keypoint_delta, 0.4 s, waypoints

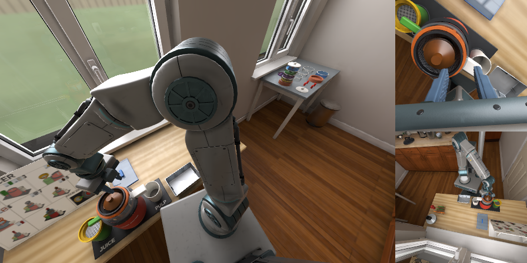R -307 492 175, -1 100 0, 21 0 98, 39. Base. Camera 775, 0 75 66, 100 0 0

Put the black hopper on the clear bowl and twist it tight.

R559507613500501497502500506 B500500500
